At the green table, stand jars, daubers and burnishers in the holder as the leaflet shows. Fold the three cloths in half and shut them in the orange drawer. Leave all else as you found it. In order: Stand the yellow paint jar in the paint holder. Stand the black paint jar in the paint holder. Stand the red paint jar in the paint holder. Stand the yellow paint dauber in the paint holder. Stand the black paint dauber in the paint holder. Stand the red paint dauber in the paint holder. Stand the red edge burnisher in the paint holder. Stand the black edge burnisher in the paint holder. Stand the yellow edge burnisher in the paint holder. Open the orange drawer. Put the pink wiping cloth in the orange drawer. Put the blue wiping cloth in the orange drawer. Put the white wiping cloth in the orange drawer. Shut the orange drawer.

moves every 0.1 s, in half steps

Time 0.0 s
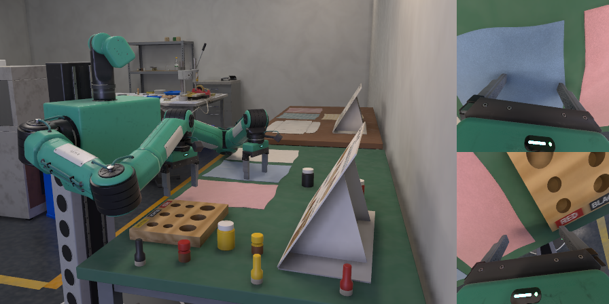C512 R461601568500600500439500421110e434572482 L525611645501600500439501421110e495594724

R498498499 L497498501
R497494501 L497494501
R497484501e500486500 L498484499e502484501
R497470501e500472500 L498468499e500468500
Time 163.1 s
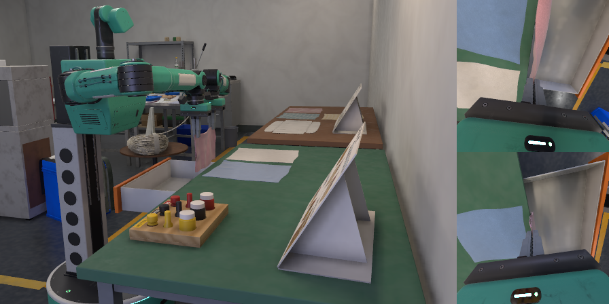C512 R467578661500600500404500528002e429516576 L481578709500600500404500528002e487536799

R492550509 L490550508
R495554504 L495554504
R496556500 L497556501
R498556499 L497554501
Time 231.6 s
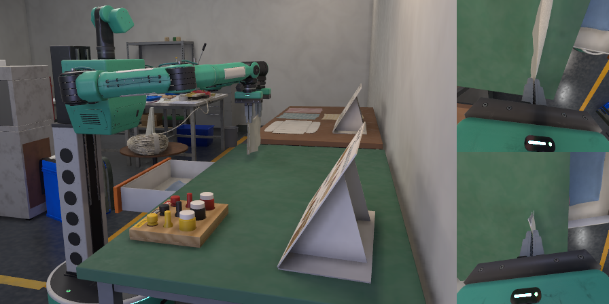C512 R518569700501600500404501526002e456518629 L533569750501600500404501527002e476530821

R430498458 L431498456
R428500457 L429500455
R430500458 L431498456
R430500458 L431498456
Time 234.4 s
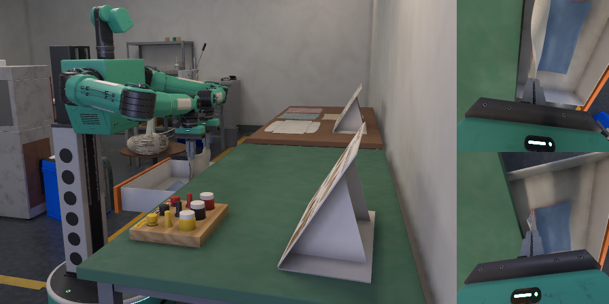C512 R460599664500600500404500528002e430534576 L475599711500600500404500528002e484547803

L498502499
hold
hold
hold
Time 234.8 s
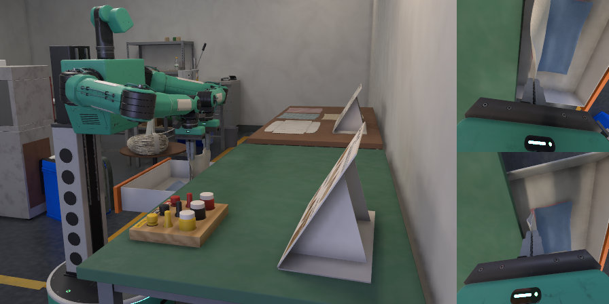C512 R461600664500600500404500528002e430534576 L475600711500600500404500528002e484547803

hold
hold
R499498502
hold
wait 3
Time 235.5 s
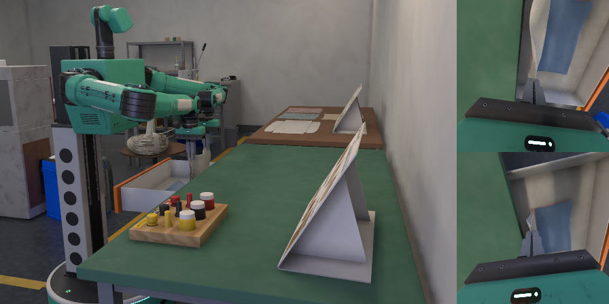C512 R461600664500600500404500528002e430534576 L475600711500600500404500528002e484547803

R497502501 L497502501
R496506502 L496506502
R495512501 L495510501
R492516502 L492516502
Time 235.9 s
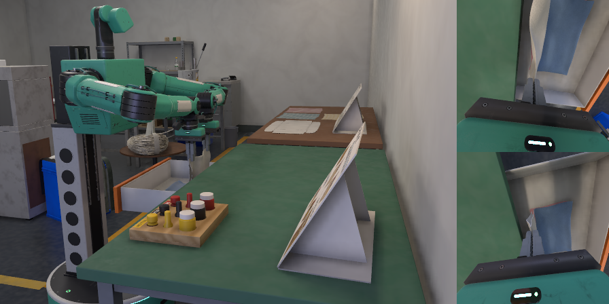C512 R460602664500600500404500528002e430535577 L475602711500600500404500528002e483548803

R487522502 L488522504
R484526504498500499500 L484526507
R478530505 L480528506499502497500
R474532508499500497500 L474530508
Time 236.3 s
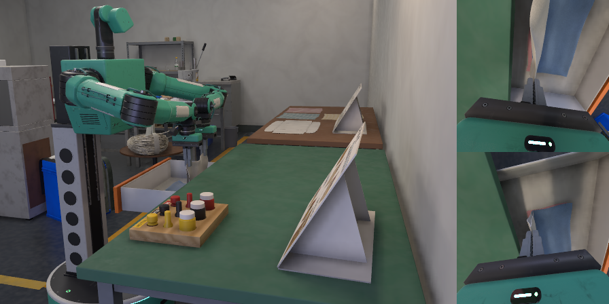C512 R457608665500600500404500528002e430538577 L471608713501600500404501529002e482551804

R470532507500500496500 L470530507499500497500
R467532508499500495500 L467532508498500496500
R466534510 L466532510499500495500
R465534512499500497500 L465534512
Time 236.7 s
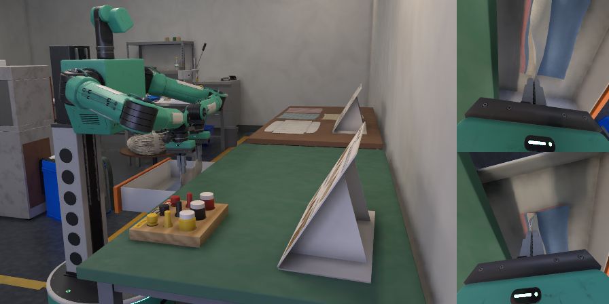C512 R450615667503600499404503528002e429543578 L465615715504600499404504528002e480555805

R463534511499500497500 L464534509499500497500
R463534511499500495500 L464534509498500496500
R463534511 L463532511498500496500
R463532511498500496500 L463532511498500496500
